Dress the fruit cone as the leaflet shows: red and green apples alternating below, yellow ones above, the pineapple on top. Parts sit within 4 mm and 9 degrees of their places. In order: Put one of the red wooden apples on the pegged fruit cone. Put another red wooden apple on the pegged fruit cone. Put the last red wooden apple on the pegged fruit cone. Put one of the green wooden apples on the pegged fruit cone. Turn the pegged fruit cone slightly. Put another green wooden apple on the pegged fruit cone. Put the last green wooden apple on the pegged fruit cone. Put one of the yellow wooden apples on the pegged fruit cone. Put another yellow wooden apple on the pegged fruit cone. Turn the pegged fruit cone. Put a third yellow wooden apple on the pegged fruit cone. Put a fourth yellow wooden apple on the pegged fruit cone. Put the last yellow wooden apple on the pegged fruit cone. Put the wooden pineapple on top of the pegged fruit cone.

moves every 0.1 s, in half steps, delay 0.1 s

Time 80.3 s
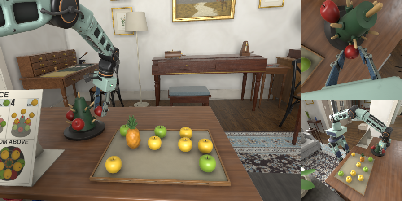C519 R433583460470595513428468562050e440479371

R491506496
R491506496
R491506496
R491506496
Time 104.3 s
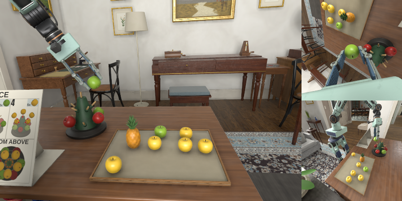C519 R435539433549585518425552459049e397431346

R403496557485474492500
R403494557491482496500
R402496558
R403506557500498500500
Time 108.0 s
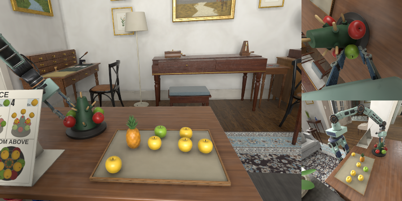C519 R398585456549585518437549439049e380478370

hold
hold
R504502498500500500512
hold
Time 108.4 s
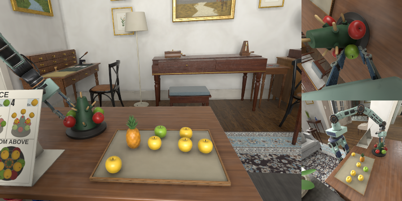C519 R398584456549585518438549439049e380478370

hold
hold
R492492502
R478476505
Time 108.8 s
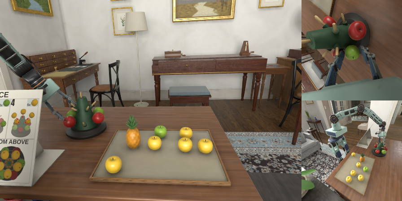C519 R398585456549585518437549439062e380477370

R478450501
R498420492
R521400484
R539396479
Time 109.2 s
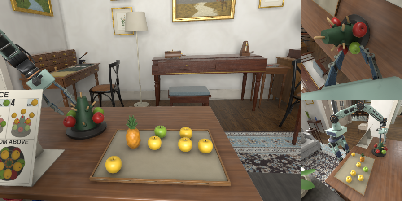C519 R396572455549585519438549439061e380471368

R548402476499500498508
R556406474
R568416475501502502500
R581432477507502508500
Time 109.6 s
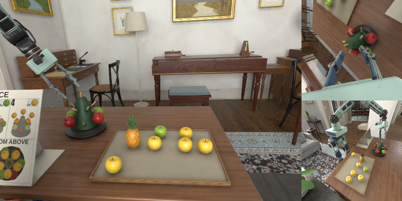C519 R407551450549585519438550439061e385452361

R588456478513504516500
R587480480519506522500
R585502486521508527500
R587520489522510529500
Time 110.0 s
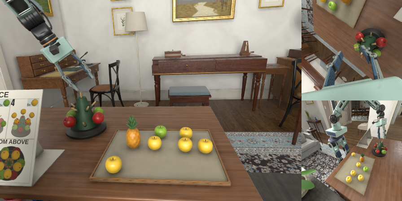C519 R425543445538588528430547447069e397436351

R590530490521510530500
R594538488519512531500
R601540489519514531500
R603542488518516529500
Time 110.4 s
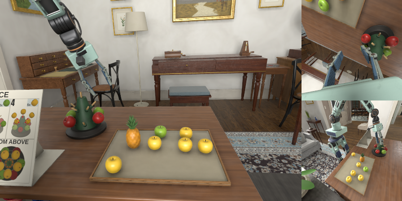C519 R445550442522589539416537461070e414431348

R603542488515518528500
R604544487512520527500
R605542489509520525500
R602542486508520523500
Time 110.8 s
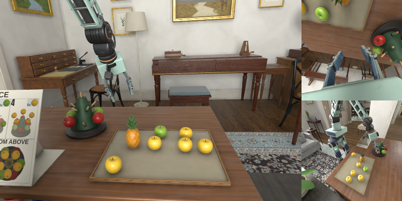C519 R467559439510588546405523477070e440435346

R604542487507522521500
R604542487506524520500
R603544485503524519500
R601548482502524517500
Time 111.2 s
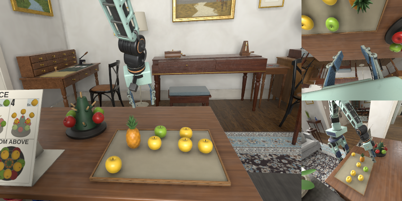C519 R489568436505587549400508495070e462446341

R587546480502522512500
R553542480502514508500
R524530485502506504500
R509514491
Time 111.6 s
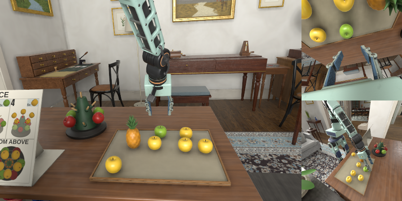C519 R504578432503587549400499508070e475458337

hold
hold
R500500500
R499512494
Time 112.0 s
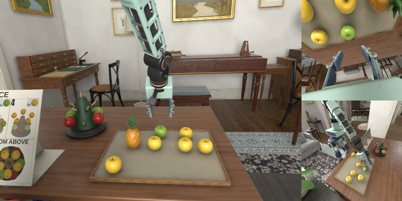C519 R504579431504587550400500508069e476459336

R495534482
R494552472
R494560464
R495554466
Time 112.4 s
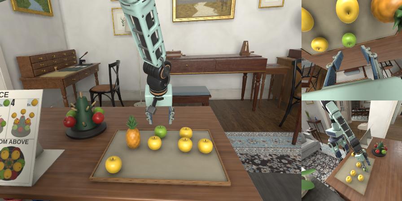C519 R504586427504587550400500508070e478461336

R497540474
R499524485
hold
hold
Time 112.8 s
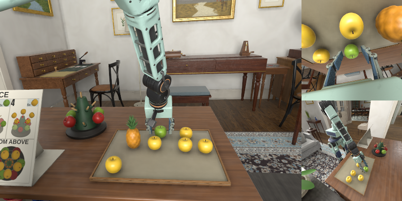C519 R503594422504587550400500508070e482466334

R500500500500500500473
R500500500
hold
hold
